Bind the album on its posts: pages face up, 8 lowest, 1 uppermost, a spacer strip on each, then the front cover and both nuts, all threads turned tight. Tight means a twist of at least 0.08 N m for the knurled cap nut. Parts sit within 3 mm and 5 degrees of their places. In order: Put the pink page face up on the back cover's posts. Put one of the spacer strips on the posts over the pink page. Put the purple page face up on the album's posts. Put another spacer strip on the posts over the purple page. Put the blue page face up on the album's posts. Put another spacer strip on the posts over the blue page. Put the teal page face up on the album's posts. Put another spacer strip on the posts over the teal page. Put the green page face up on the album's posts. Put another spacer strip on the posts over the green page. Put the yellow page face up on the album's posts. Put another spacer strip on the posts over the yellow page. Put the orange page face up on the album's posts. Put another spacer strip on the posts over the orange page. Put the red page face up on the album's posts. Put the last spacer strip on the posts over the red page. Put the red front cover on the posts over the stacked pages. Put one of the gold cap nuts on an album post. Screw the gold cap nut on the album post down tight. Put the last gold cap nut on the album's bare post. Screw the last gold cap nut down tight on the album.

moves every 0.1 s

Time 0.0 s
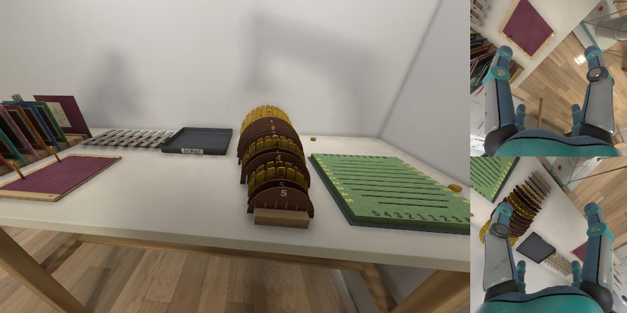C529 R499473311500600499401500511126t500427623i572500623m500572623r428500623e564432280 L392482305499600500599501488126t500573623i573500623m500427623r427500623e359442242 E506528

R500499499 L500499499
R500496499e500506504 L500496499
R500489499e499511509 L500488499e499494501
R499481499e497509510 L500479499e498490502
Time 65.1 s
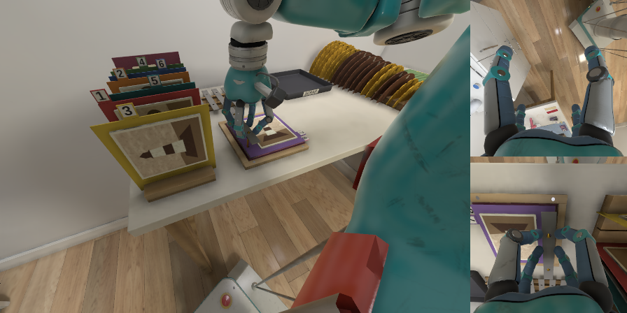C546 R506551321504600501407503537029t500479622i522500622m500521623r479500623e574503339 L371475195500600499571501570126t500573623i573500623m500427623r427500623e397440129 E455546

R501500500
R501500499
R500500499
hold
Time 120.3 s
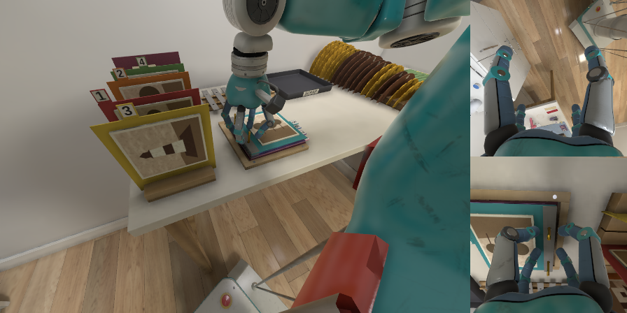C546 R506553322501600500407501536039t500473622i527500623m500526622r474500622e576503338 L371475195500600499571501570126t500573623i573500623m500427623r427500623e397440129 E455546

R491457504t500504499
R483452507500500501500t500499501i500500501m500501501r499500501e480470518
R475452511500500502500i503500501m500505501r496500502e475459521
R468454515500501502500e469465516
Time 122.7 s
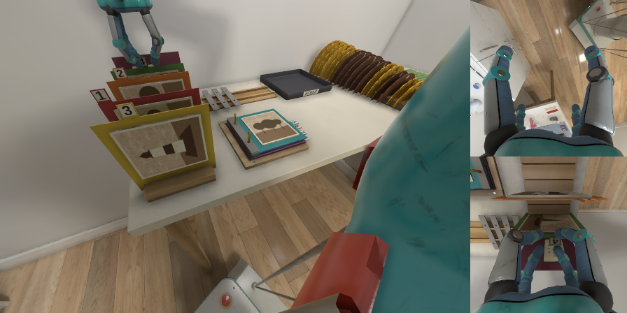C546 R453525345499600501408499538026t500480623i521500623m500519623r481500623e525478343 L371475195500600499571501570126t500573623i573500623m500427623r427500623e397440129 E455546

R501509500t500504500i496500500m500494500r505500500
R500505500t500504500i496500500m500494500r505500500
R500502499t500504500i496500500m500494500r505500500
Rt500504500i495500500m500494499r505500499
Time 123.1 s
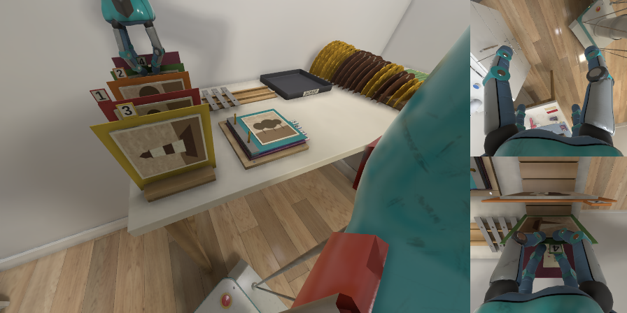C546 R453528345499600501408499538015t500485623i517500623m500513624r486500623e525480343 L371475195500600499571501570126t500573623i573500623m500427623r427500623e397440129 E455546

Rt500504500i495500500m500494499r506500499
Rt500504500i495500500m500494500r505500500
Rt500504500i495500500r504500500
Ri495500500m500495500r505500500
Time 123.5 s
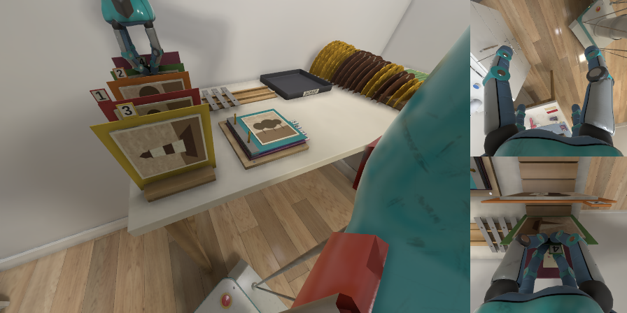C546 R453528344499600501408499538006t500489623i512500623m500508624r491500623e525480343 L371475195500600499571501570126t500573623i573500623m500427623r427500623e397440129 E455546

Rt500499500i499500500m500500499r506500500
Rt500507496i490500494m500488493r510500494
R501497500t500519487i473500480m500472478r526500479
R501487500t500528478i462500464m500461462r536500462
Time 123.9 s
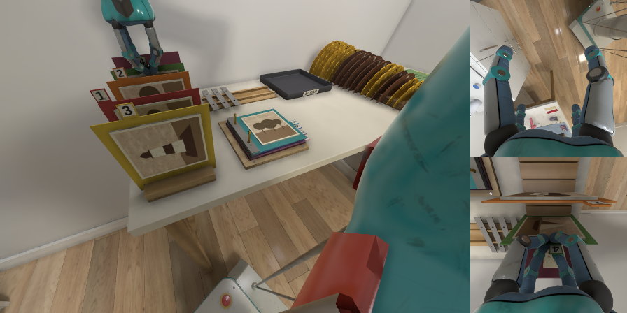C546 R453528344499600501408499538003t500491622i511500623m500507623r493500623e526480343 L371475195500600499571501570126t500573623i573500623m500427623r427500623e397440129 E455546

R502474501499501500500t500528476i460500460m500460458r538500459
R508465507495505503500
R516462514490510505500t500528476i461500461
R524468520486514506500i461500460
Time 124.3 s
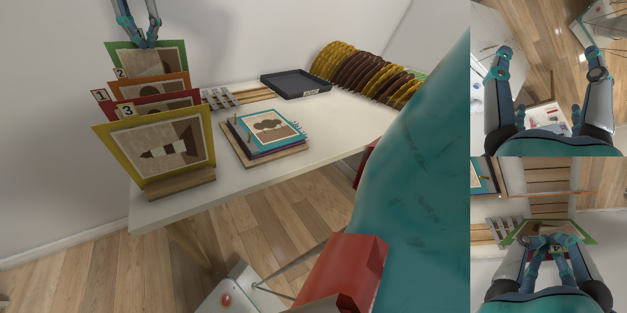C546 R456515348495600493411499545002t500491622i510500623m500507623r494500623e530475345 L371475195500600499571501570126t500573623i573500623m500427623r427500623e397440129 E455546

R528475523484516508500
R529479523482517508500e536497509
R530481523482517508500e537500506
R531484521482517508500e538505503
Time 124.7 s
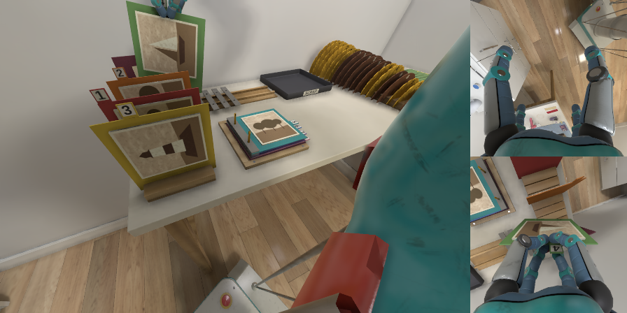C546 R466506356482595473423503563002t500491622i510500623m500507623r494500623e545474349 L371475195500600499571501570126t500573623i573500623m500427623r427500623e397440129 E455546

R533488518482517508500
R534493514482516508500
R535496511481516509500
R537500507481516509500
